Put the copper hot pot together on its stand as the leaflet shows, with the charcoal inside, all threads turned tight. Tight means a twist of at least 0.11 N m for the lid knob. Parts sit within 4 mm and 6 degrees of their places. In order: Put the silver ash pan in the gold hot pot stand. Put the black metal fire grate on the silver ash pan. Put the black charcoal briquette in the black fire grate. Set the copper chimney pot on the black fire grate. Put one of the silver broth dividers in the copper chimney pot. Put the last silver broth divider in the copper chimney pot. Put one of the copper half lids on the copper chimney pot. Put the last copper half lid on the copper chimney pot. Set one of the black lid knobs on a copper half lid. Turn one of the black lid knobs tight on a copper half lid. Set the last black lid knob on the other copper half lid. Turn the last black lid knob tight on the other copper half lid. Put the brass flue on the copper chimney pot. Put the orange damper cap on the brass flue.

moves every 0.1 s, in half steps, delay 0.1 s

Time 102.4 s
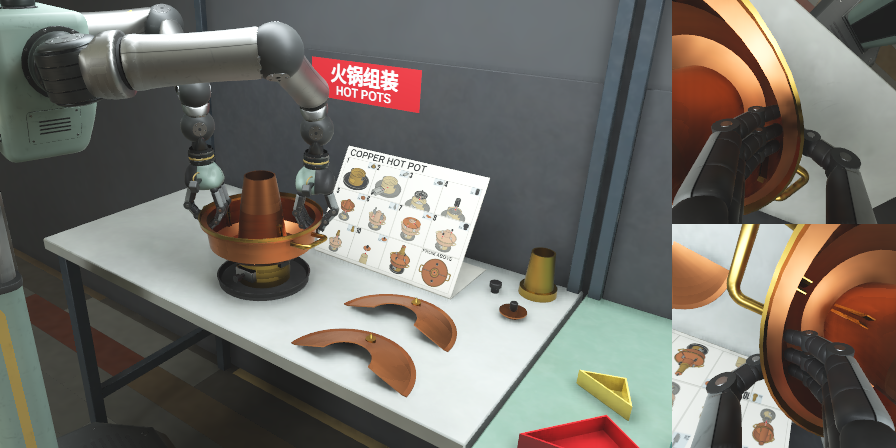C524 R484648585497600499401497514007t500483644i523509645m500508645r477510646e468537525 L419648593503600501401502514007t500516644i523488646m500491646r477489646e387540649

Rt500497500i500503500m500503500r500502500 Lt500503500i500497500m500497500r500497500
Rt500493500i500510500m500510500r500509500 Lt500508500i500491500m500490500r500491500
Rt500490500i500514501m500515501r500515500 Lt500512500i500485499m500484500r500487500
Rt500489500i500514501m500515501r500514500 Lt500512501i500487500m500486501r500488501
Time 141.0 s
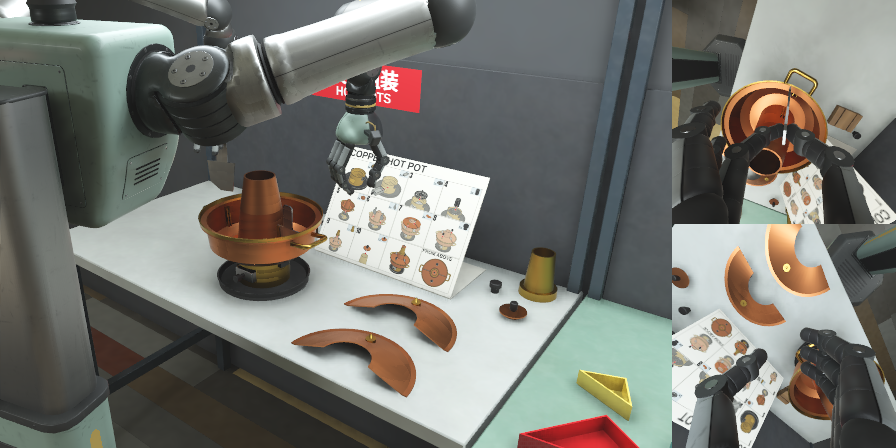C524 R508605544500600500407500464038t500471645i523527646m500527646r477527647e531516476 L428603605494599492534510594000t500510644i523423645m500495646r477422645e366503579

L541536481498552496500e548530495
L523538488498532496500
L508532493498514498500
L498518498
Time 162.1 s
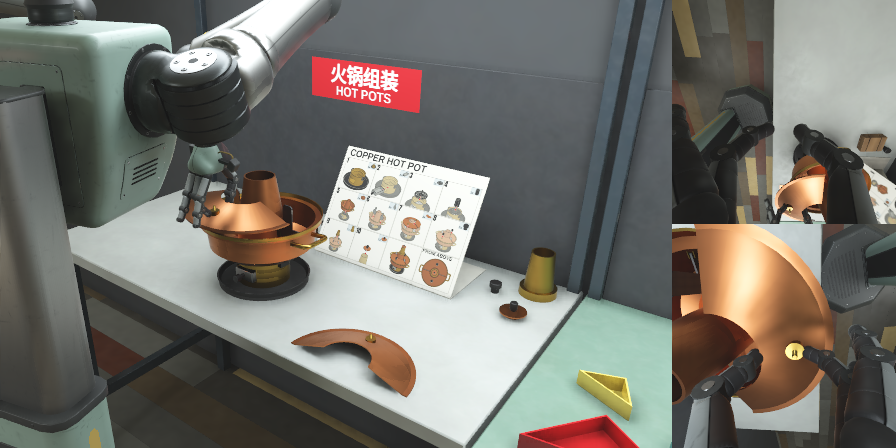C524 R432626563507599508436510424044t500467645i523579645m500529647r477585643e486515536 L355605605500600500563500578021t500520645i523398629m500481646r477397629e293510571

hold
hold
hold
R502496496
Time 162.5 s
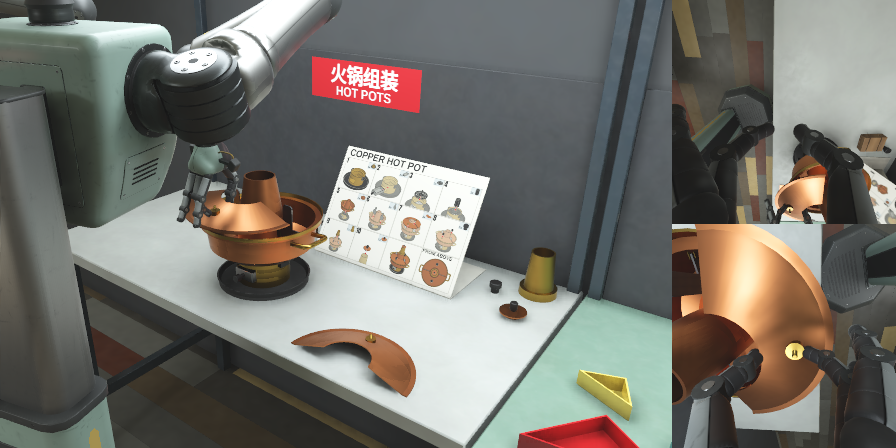C524 R432626563507599508436510424044t500467645i523579645m500529647r477585643e486515536 L355605605500600500563500578021t500520645i523398629m500481646r477397629e293510571

R504496496500498500500
hold
hold
hold
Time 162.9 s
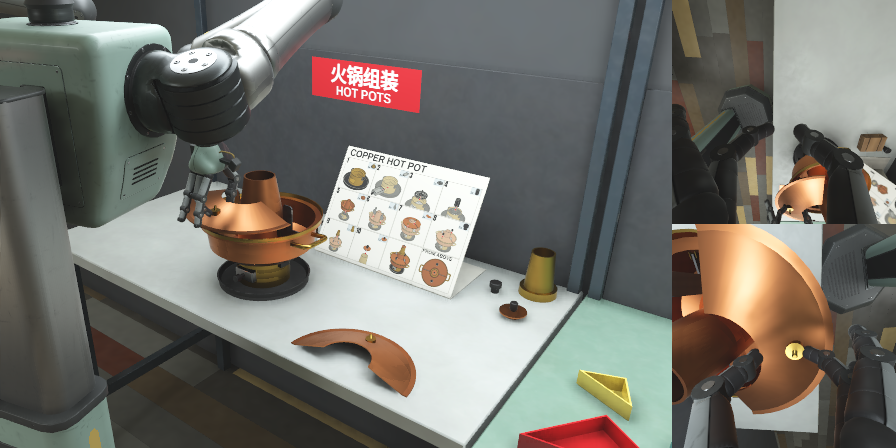C524 R432626563507599508437510423044t500467645i523579645m500529647r477585643e487515536 L355605605500600500563500578021t500520645i523398629m500481646r477397629e293510571

R504504504500502500500
R509510511
R511516517500504500500
R514518521502504500500
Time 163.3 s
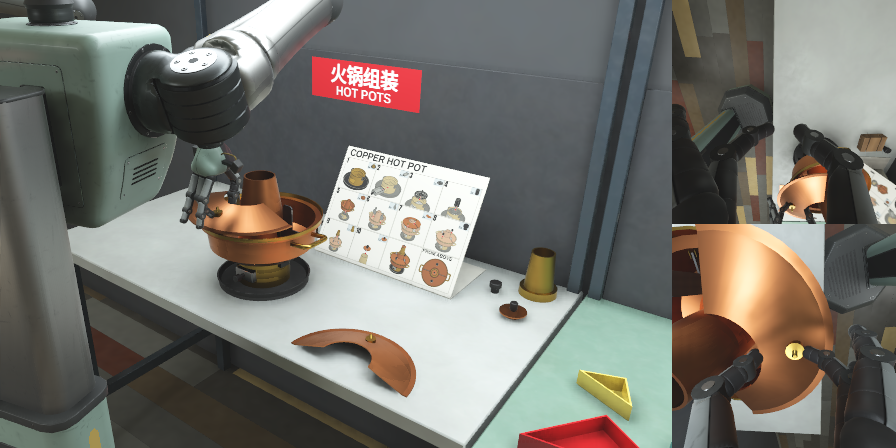C524 R434628565507600507436510424044t500467645i523579645m500529647r477585643e487516536 L355605605500600500563500578021t500520645i523398629m500481646r477397629e293510571

R511518515
R509516507500502500500
R504512504
R502510502
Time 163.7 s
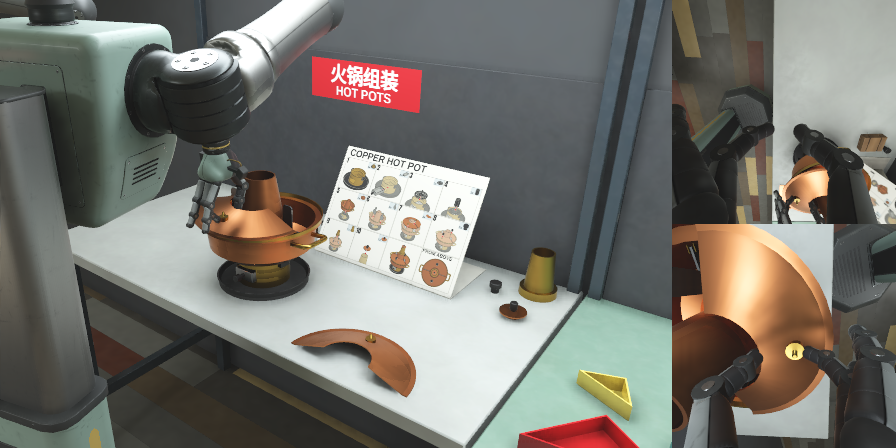C524 R436632569507600507434510425044t500467645i523579645m500529647r477585643e487520537 L355605605500600500563500578021t500520645i523398629m500481646r477397629e293510571

hold
R502500496
hold
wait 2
R502498502
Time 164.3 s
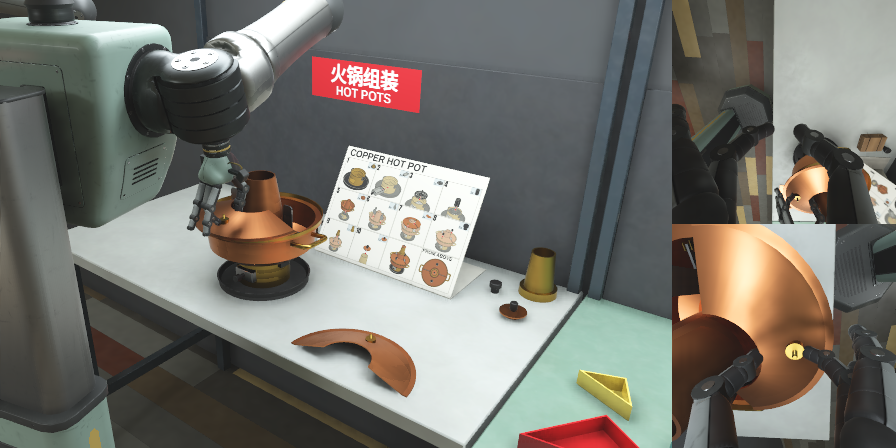C524 R436634569507599507434510425044t500467645i523579645m500529647r477585643e487521538 L355605605500600500563500578021t500520645i523398629m500481646r477397629e293510571

R504498504
R504498502
R502500500t500513497i500499500m500480495r500503498
Rt500504499m500493499r500501499
Rt500499500i500501500m500501500r500501500
Ri500501500
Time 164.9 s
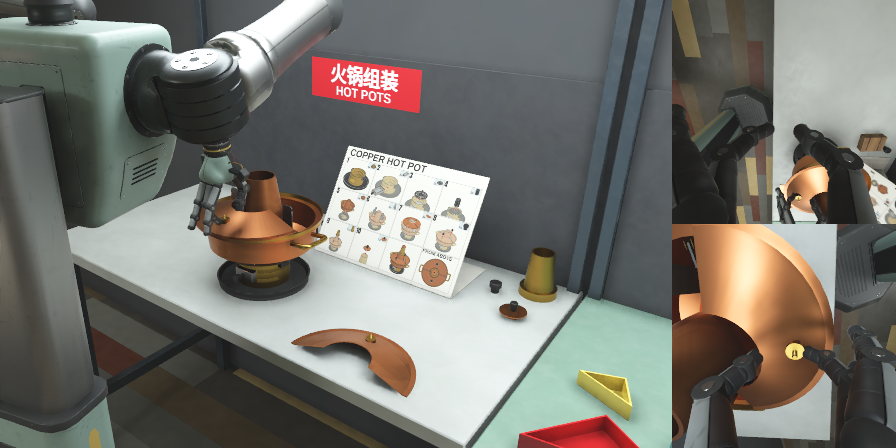C524 R436634570507599507434510425045t500467645i523578645m500529647r477584643e487521538 L355605605500600500563500578021t500520645i523398629m500481646r477397629e293510571

Rt500499500r500502499
Rm500501500
R502498500502500498500t500498500i500504498m500502500r500503498
R502494496510500493500m500502500r500503498e480490505
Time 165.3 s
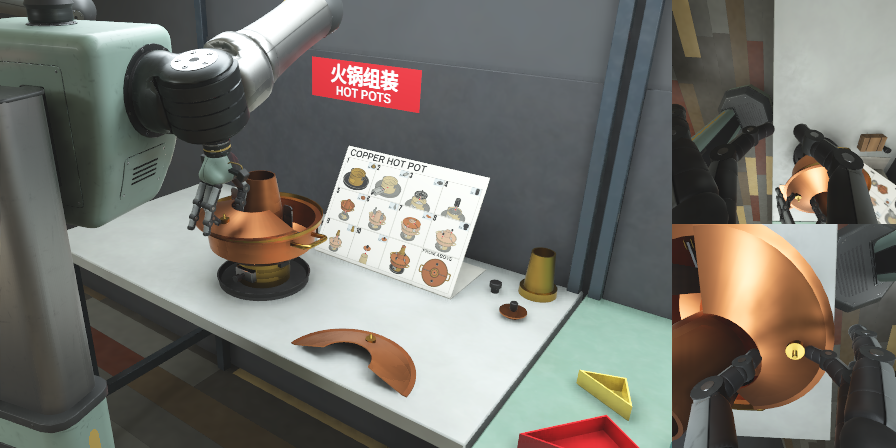C524 R436634570507599507434510425048t500466645i523579645m500531647r477585643e487521538 L355605605500600500563500578021t500520645i523398629m500481646r477397629e294510571

R497492490517498487500m500502500
R493490484523498480500
R493488484527498478500t500502500i500520486m500498500r500516488
R495490488521498482500t500505500m500495500r500517487
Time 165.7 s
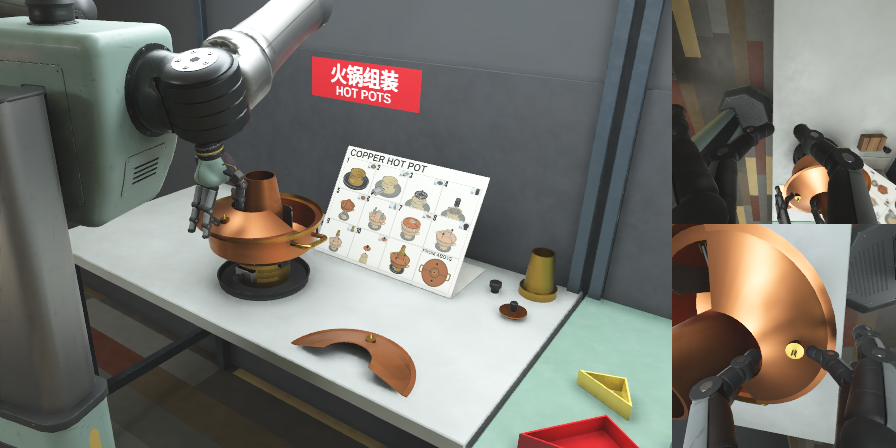C524 R436632569517597519437525427052t500464645i523583643m500533647r477585642e480518540 L355605605500600500563500578021t500520645i523398629m500481646r477397629e293510571

R497494490513498489500m500495500
R499498492t500505500m500495500r500508493
R502500494t500505500m500495500
R500502496t500502499m500497499
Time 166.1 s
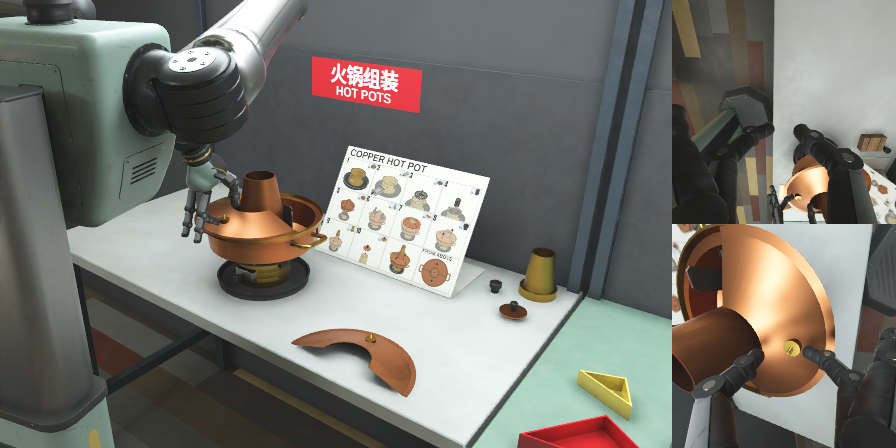C524 R435631568525592530441539430043t500468645i523601630m500529647r477599632e472517542 L355605605500600500563500578021t500520645i523398629m500481646r477397629e294510571

R498502496t500508498i500498502m500489497r500501499
R498502494t500503500i500501499m500499500r500503497
Rt500504499i500499501m500494499r500502498
R504500502t500499501i500501499m500503501r500504496
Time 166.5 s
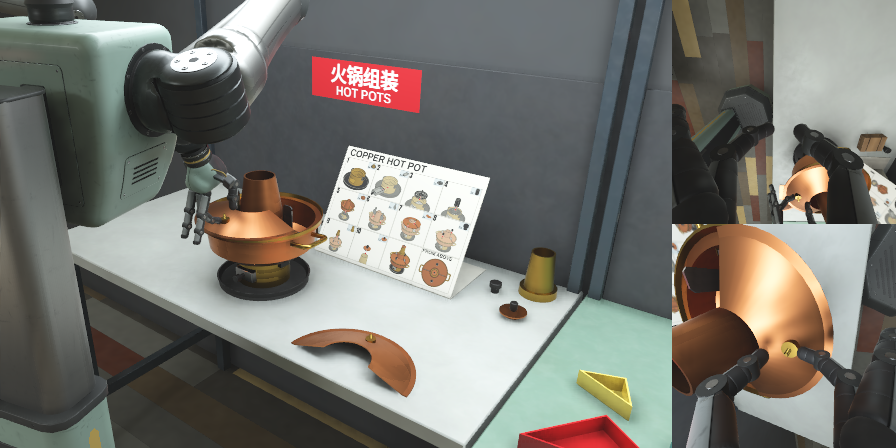C524 R434632567525592530441539429031t500474644i523602630m500522645r477599632e471517543 L355605605500600500563500578021t500520645i523398629m500481646r477397629e294510571

R511500507
R513500511r500503498
R513500511
R511502507r500504496
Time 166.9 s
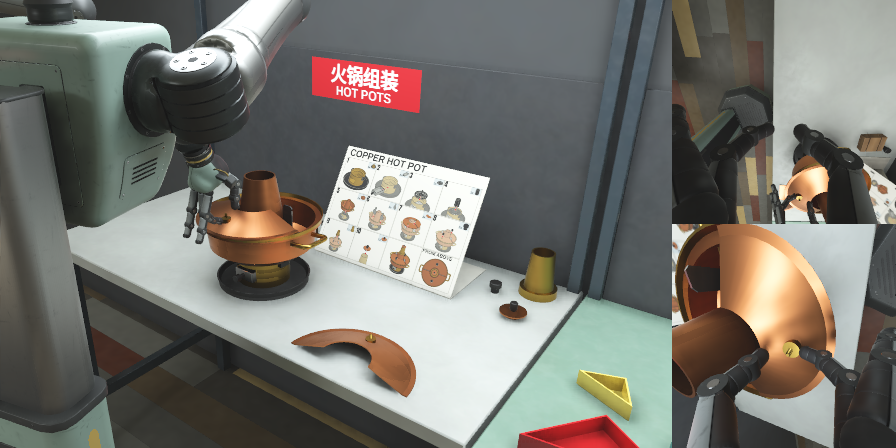C524 R436632569525592530441539429035t500473645i523601631m500526646r477599632e473518542 L355605605500600500563500578021t500520645i523398629m500481646r477397629e294510571

R508502505r500502498
R508500505
R508502503
hold
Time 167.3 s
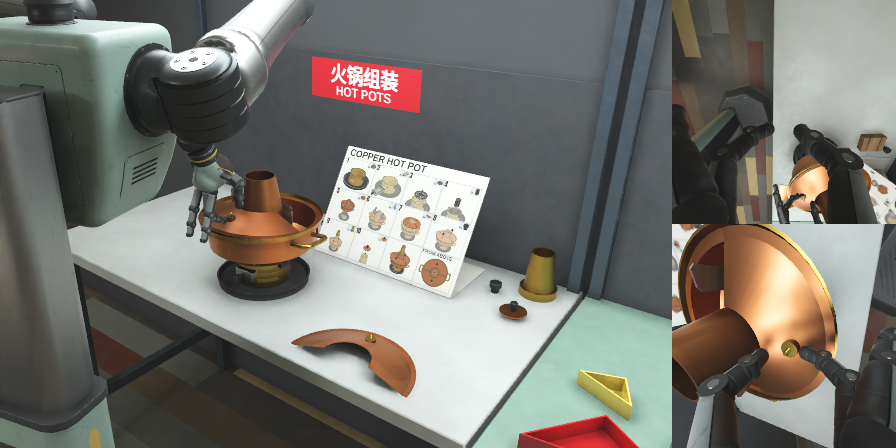C524 R437632571525592530441539429035t500473645i523601631m500525646r477602629e474518542 L355605605500600500563500578021t500520645i523398629m500481646r477397629e294510571

hold
hold
R500498498
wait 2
Rm500499500
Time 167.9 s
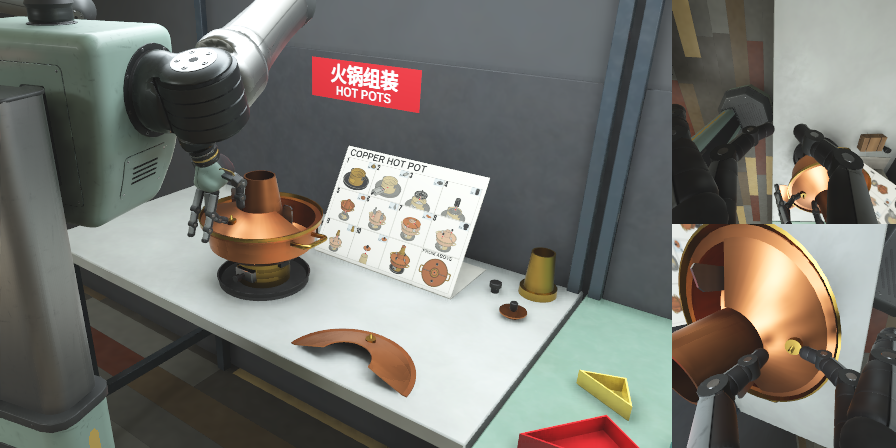C524 R438633571525592530441539429035t500473645i523601631m500526646r477602629e474518542 L355605605500600500563500578021t500520645i523398629m500481646r477397629e294510571

hold
R500496496
R495490490e490488499
R489480483e492482497
R484466477491500509500e517480487
R482456473479500518500
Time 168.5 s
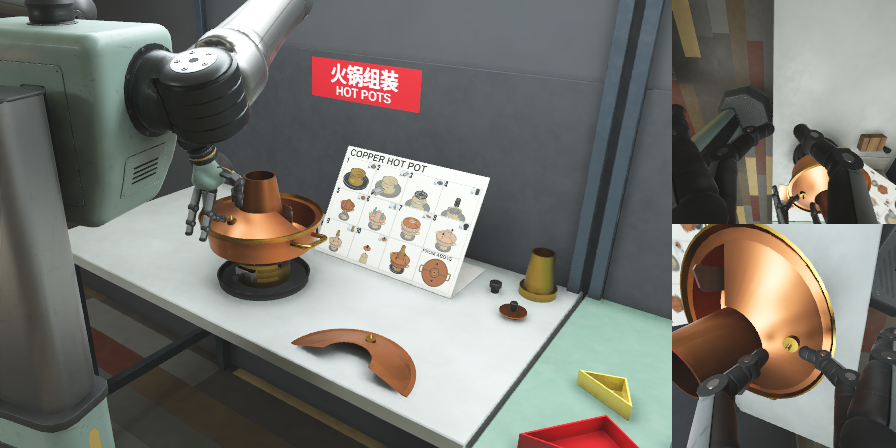C524 R436630570525592530441539429034t500473645i523601631m500525646r477602629e473516542 L355605605500600500563500578021t500520645i523398629m500481646r477397629e294510571

R484444475475500522500
R489432481475500520500
R493424488483500513500
R498422494
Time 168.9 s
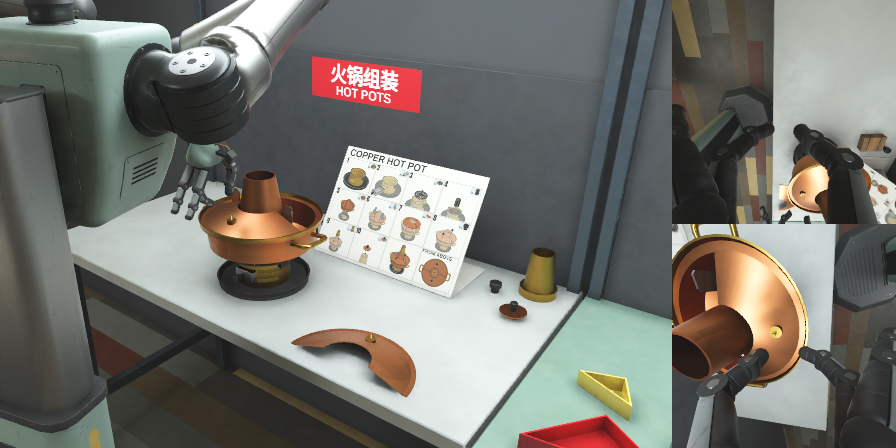C524 R432619565511598514437518425034t500473645i523601631m500525646r477602629e484510535 L355605605500600500563500578021t500520645i523398629m500481646r477397629e294510571

R500440496
R500462496
R502480498
hold
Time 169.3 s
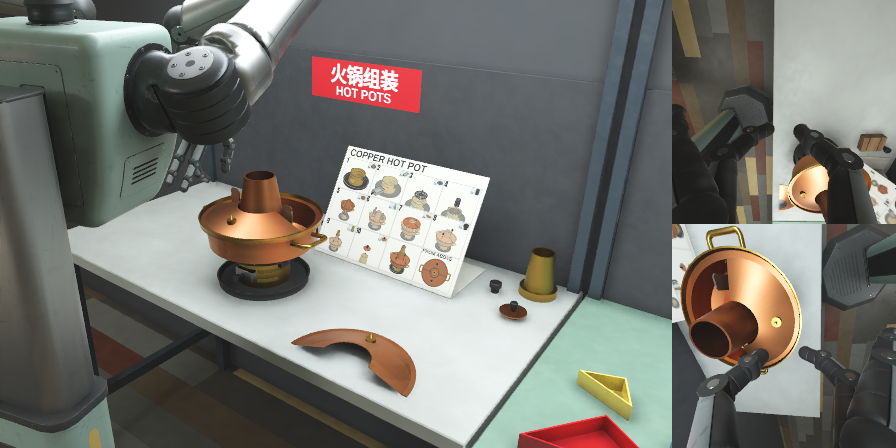C524 R432606564509599511436514424034t500473645i523601631m500525646r477602629e487503530 L355605605500600500563500578021t500520645i523398629m500481646r477397629e293510571

hold
hold
hold
B503504495
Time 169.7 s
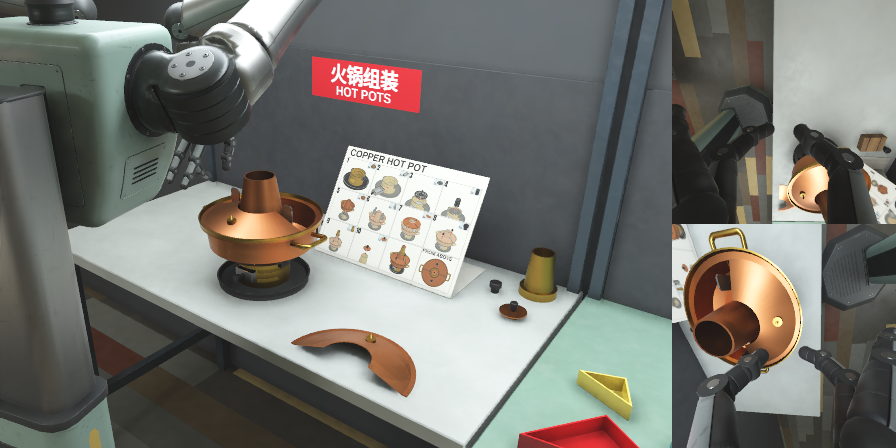C524 R432605564509599511436514424034t500473645i523601631m500525646r477602629e487503530 L355605605500600500563500578021t500520645i523398629m500481646r477397629e294510571

R500498496 B507511485
B512520474
B517528465
B523535456
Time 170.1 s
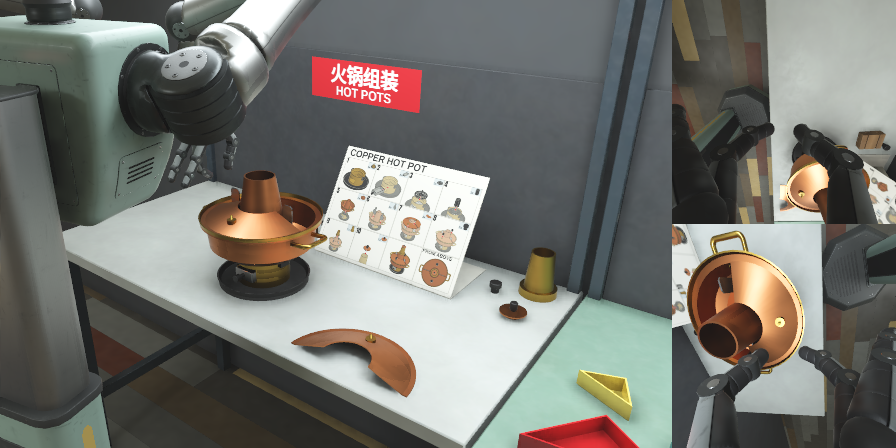C524 R433605566510599511433514427034t500473645i523601631m500525646r477602629e486503530 L359605610500600500566500575021t500520645i523398629m500481646r477397629e295510580

B527542447
B530546440
B533549435
B536553431
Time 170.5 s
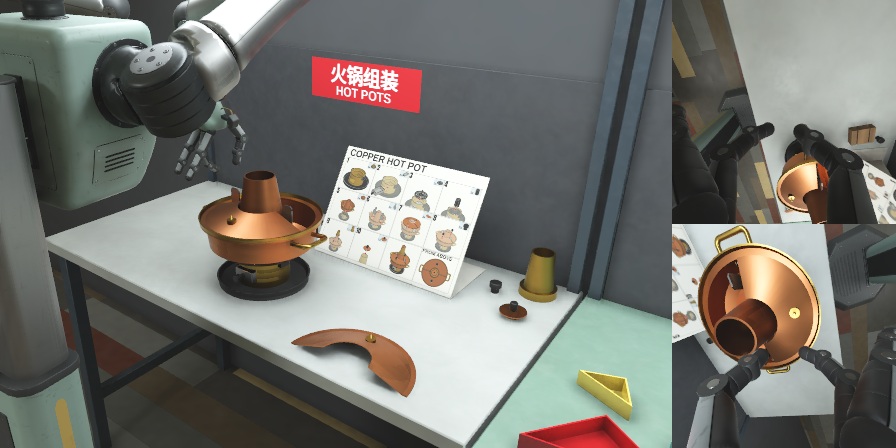C524 R436605576511599509422514439034t500473645i523601631m500525646r477602629e483503532 L369606632500600500577500564021t500520645i523398629m500481646r477397629e302510611

B537555428
B538555427
B538556426
B536554429
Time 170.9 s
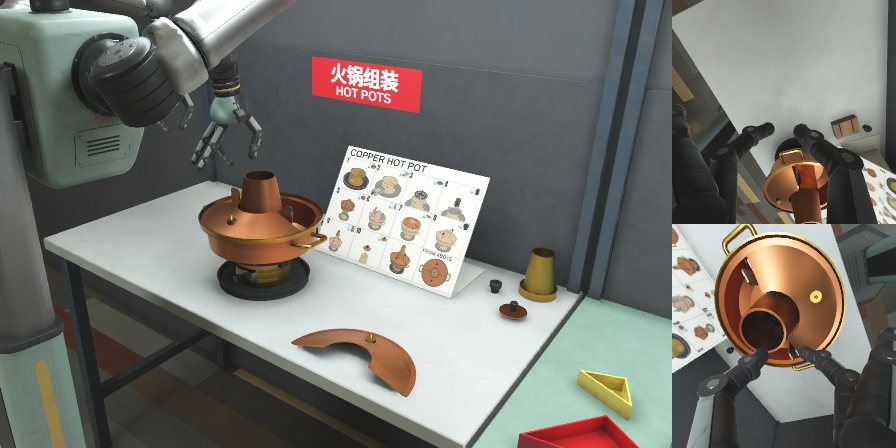C524 R443605588513599506411514457034t500473645i523601631m500525646r477602629e479503534 L390605657500600500589500545021t500520645i523398629m500481646r477397629e321510651

B534550435
B532547438
B528543444
B524537452
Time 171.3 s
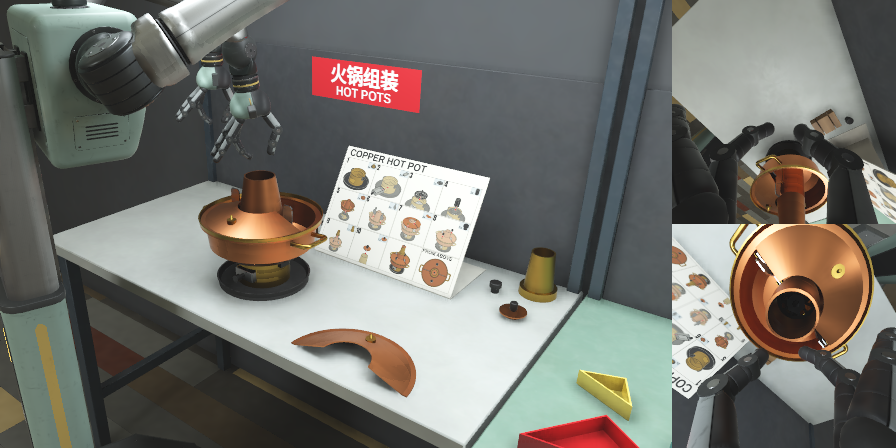C524 R453605598514599503404514476034t500473645i523601631m500525646r477602629e477503537 L415605676500600500597500526021t500520645i523398629m500481646r477397629e345510684

B520531460
B514522471
B508514481
B504507491
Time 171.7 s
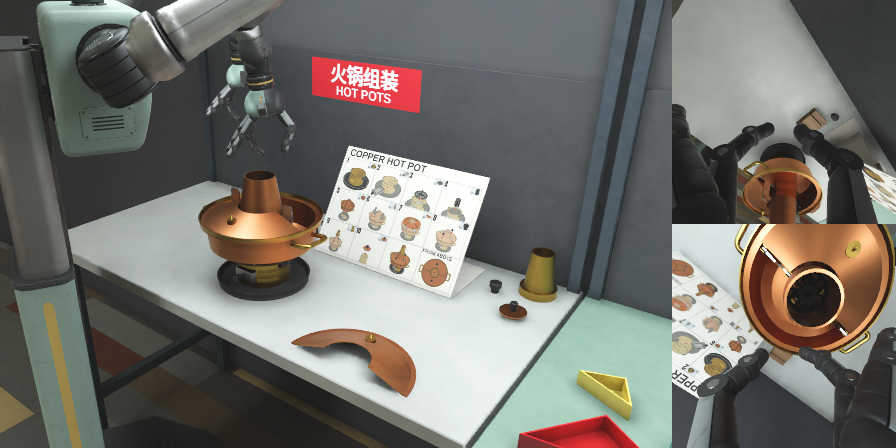C524 R460605603514599501402514489034t500473645i523601631m500525646r477602629e476503539 L432606685500600500599500514021t500520645i523398629m500481646r477397629e363510702

hold
hold
hold
hold
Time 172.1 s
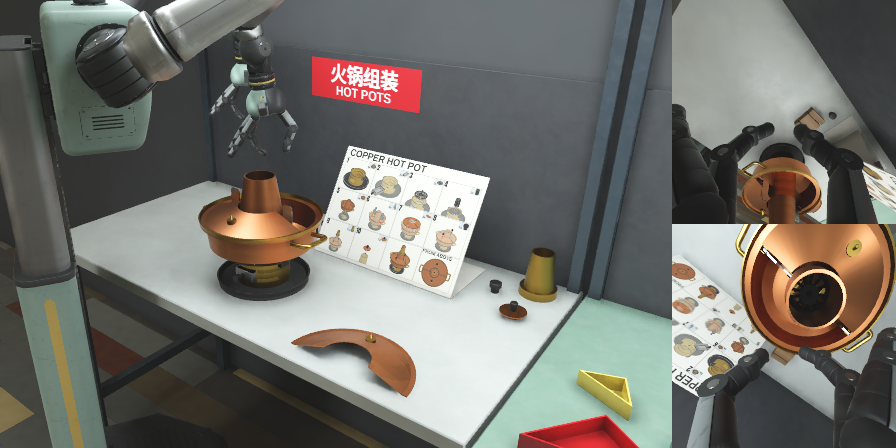C524 R460605602514599502402514490034t500473645i523601631m500525646r477602629e475503539 L433605685500600500599500512021t500520645i523398629m500481646r477397629e366510704

R507486498500504500500t500499500m500501500
R518474489501510501500t500496500m500505500
R542476471503526503500t500492500m500508500
R567488455504544504500t500490500m500511500e511496443
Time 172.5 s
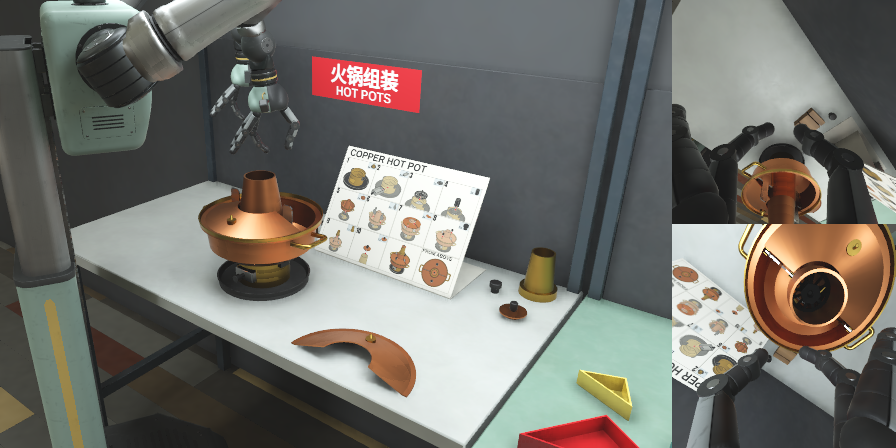C524 R462602602514599501401514494036t500472645i523601631m500526646r477602629e475502537 L433606686500600500599500512021t500520645i523398629m500481646r477397629e366510704

R581508446504554504500t500491500m500509500e510498441
R586524440505558507500e515514441
R583534437503558505500 L499498499
R576540436503558503500
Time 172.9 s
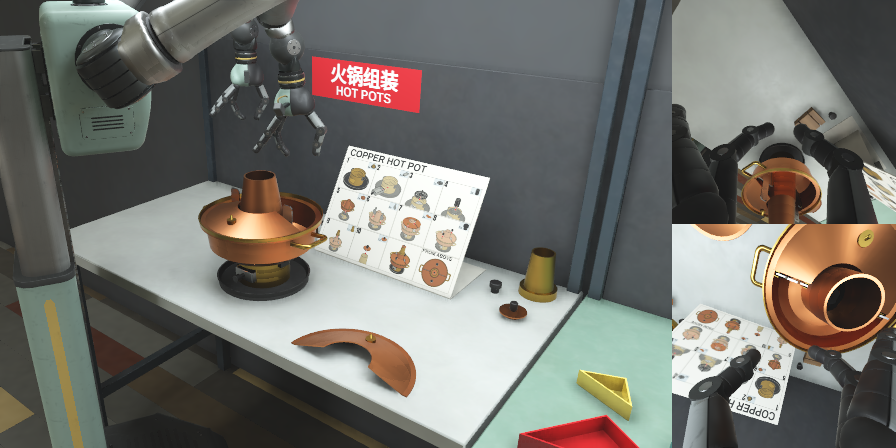C524 R479604591510599499406510532056t500463645i523601631m500536647r477602629e478502524 L433605685500600500599500512021t500520645i523398629m500481646r477397629e366510704

R570544431503560503500
R564546426502560504500
R558548423502558504500
R554550422500560503500
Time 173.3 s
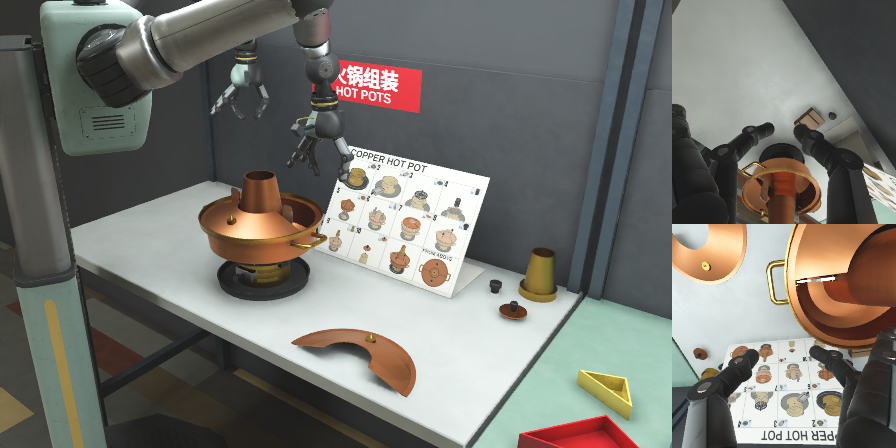C524 R495614576506600497429506570058t500461645i523601631m500537646r477602629e483512511 L433605685500600500599500512021t500520645i523398629m500481646r477397629e365510704

R548552419499560501500
R543552415499558501500
R536554414499556501500
R533556412499558501500
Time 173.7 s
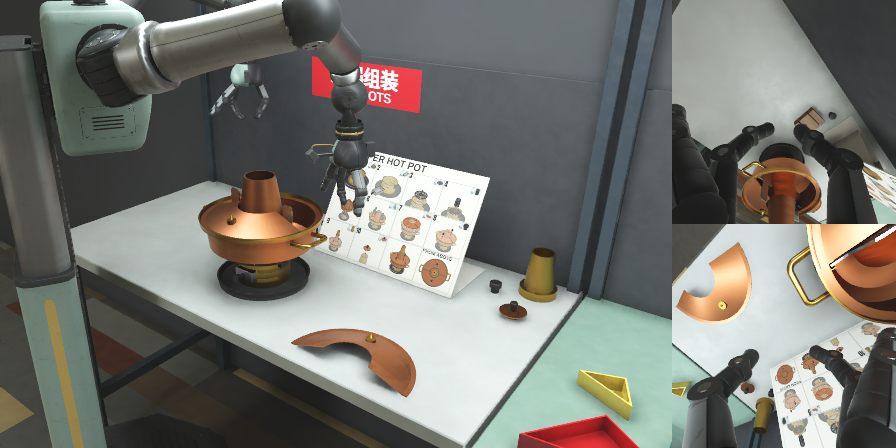C524 R506625559502600495467505594058t500461645i523601631m500537646r477602629e484522498 L434605685500600500599500512021t500520645i523398629m500481646r477397629e365510704

R526556414499556501500
R522556412497554500500e492534455
R516558413497552500500e491532462
R514562413497552500500e489540461
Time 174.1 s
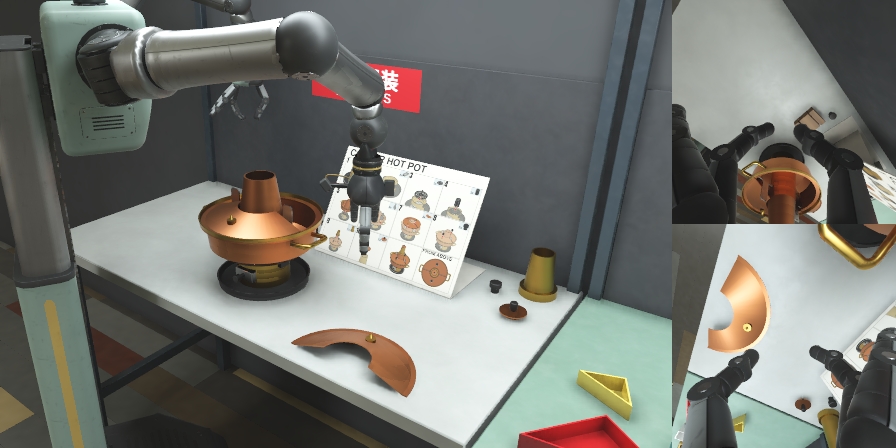C524 R512638539498600493510507599058t500461645i523601631m500537646r477602629e483531487 L434605685500600500599500512021t500520645i523398629m500481646r477397629e365510704

R508564416497548500500e488550462
R504564420497544500500
R500568428496538499500e490552472
R498568442496530499500e492548485
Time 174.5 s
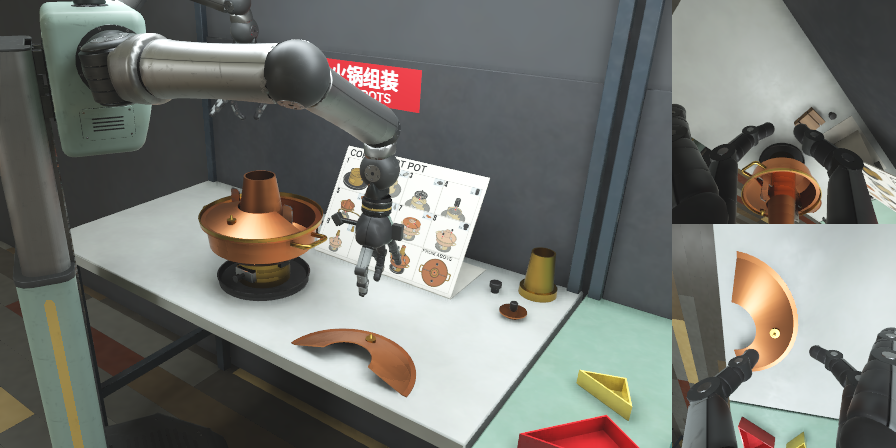C524 R514653520494600492546510588058t500461645i523601631m500537646r477602629e480540477 L433605685500600500599500512021t500520645i523398629m500481646r477397629e365511704

R496558462497520500500
R498538482500510500500
R498518496
hold
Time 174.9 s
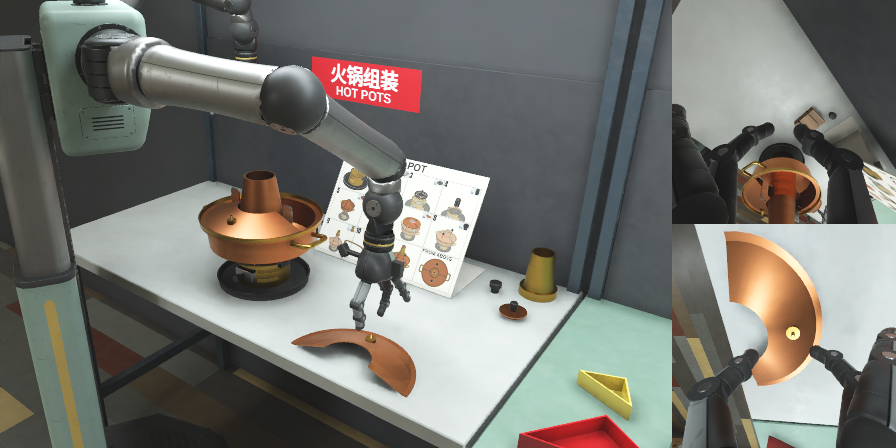C524 R514665511493599491560511579058t500461645i523601631m500537646r477602629e479548475 L434605685500600500599500512021t500520645i523398629m500481646r477397629e365510704

R497498500499500499500
hold
hold
hold
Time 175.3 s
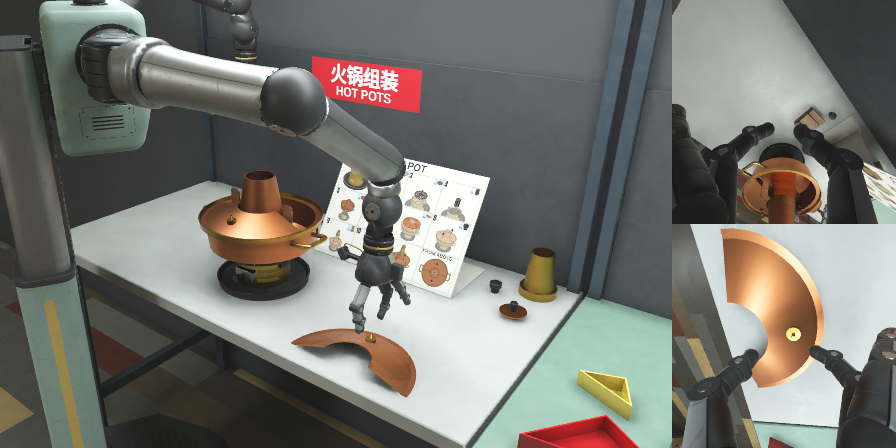C524 R514666511493599491560512579058t500461645i523601631m500537646r477602629e479549475 L434605685500600500599500512021t500520645i523398629m500481646r477397629e365510704

hold
hold
R497498503
hold
R497498500
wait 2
R494508497
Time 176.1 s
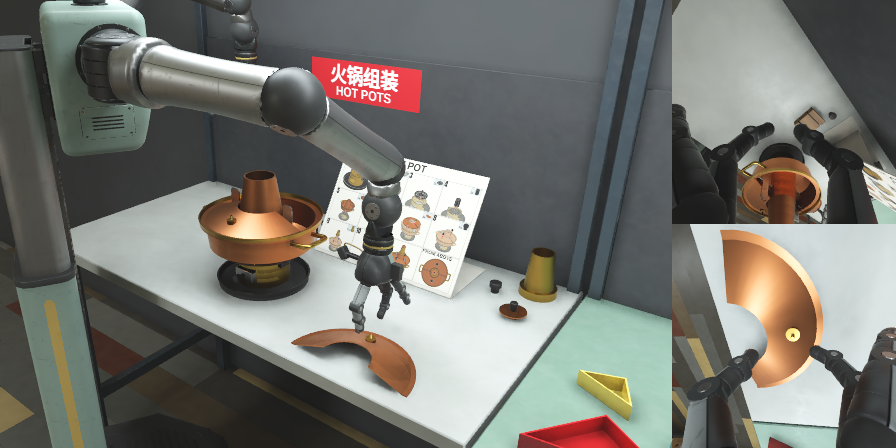C524 R514666512493599491560512579058t500461645i523601631m500537646r477602629e479549476 L434605685500600500599500512021t500520645i523398629m500481646r477397629e365510704

R493520496
R493530496500502500500
R493536499
R496534499
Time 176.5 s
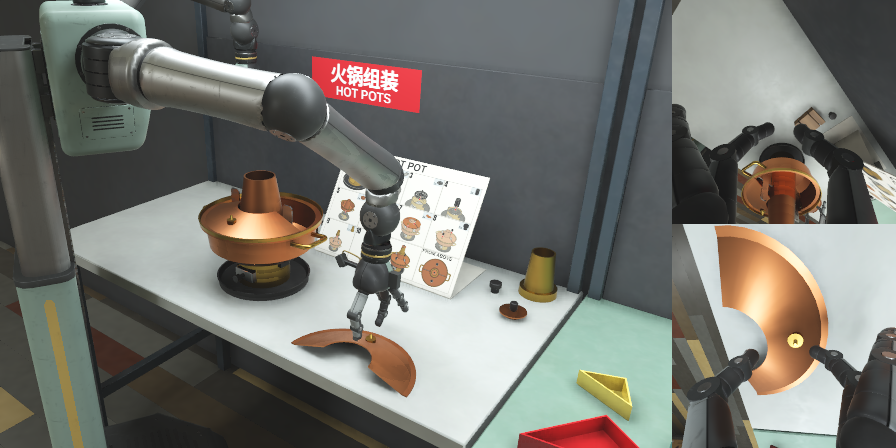C524 R513672511493599491561512579058t500461645i523601631m500537646r477602629e479551476 L433605685500600500599500512021t500520645i523398629m500481646r477397629e365510704

R497526500
R497512500501500499500
R497502500
hold
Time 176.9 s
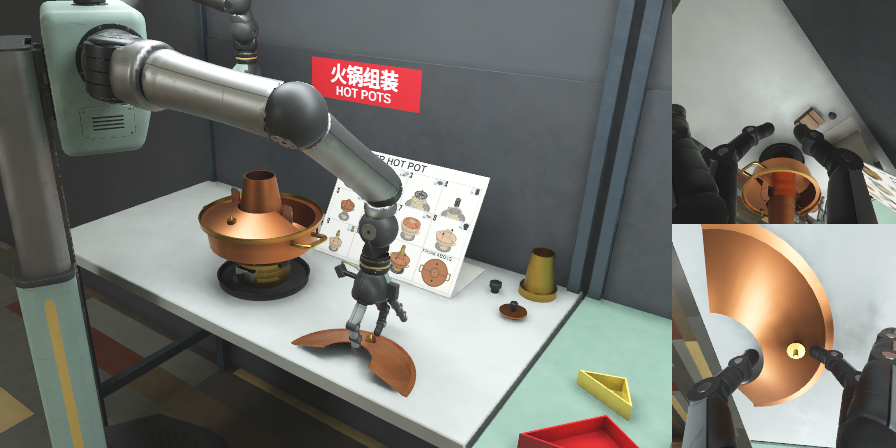C524 R512677511493599491561511579058t500461645i523601631m500537646r477602629e480554478 L434605685500600500599500512021t500520645i523398629m500481646r477397629e365510704

hold
Rt500502500m500498500
Rt500505500m500495500
Rt500505499i500501499m500493499r500499501
Rt500501500m500499500r500501500
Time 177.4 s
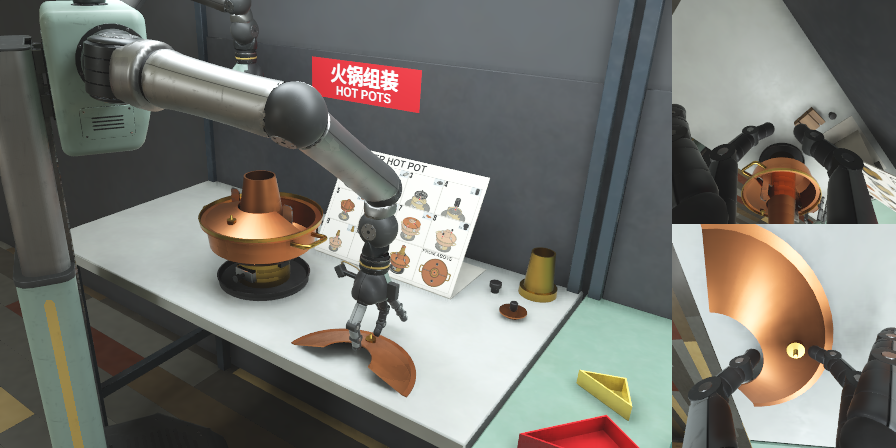C524 R512676511493599491561511579053t500464645i523601631m500535647r477602629e479554478 L434605685500600500599500512021t500520645i523398629m500481646r477397629e365510704

Rt500501500m500499500
Ri500502498
Rt500501500
Ri500503497
hold
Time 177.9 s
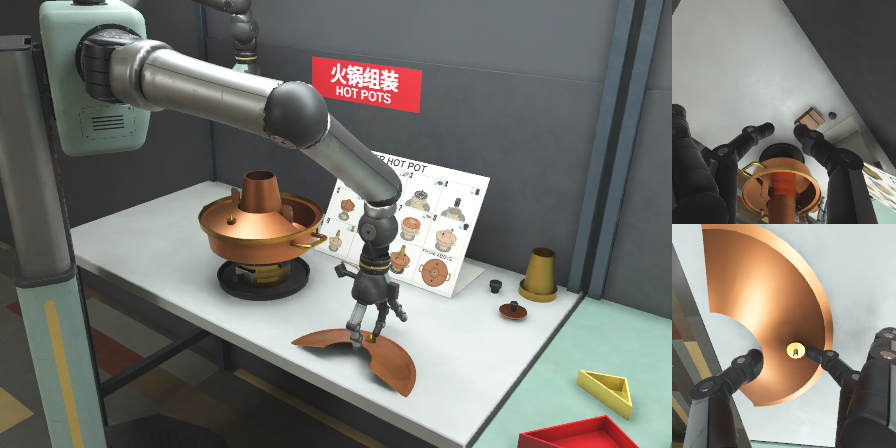C524 R512676511493599491561511579050t500465645i523600631m500533646r477602630e479554478 L434605685500600500599500512021t500520645i523398629m500481646r477397629e365510704

R499502499
R499506499
R497506500
R497504500
R499502499
